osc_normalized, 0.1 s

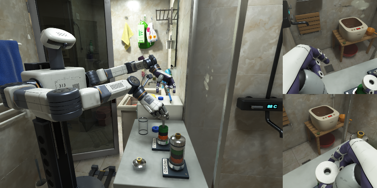R 633 127 179, 30 48 -82, 85 -53 0, 27, tips 15 18 124, 15 75 125, 6 45 63, -10 42 56, -22 42 51. L 603 252 273, 18 -55 -82, -95 -30 0, 53, tips 15 0 124, 15 -94 125, 6 -43 74, -10 -40 66, -21 -39 59. Base. Camera 846 -537 482, -43 86 -27, 89 45 -1

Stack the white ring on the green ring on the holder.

[0.001, 0.006, -0.035, 0.000, 0.000, 0.000, 0.76, 0.000, 0.000, 0.000, 0.000, 0.000, 0.000, 0.000, 0.000, 0.000, 0.000, 0.000, 0.000, 0.000, 0.000, 0.000, 0.000, 0.000, 0.000, 0.000, 0.000, 0.000, -0.11, 0.000, 0.000, 0.000, 0.000, 0.000, 0.000, 0.000, 0.000, 0.000, 0.000, 0.000, 0.000, 0.000, 0.000, 0.000, 0.000, 0.000, 0.000]
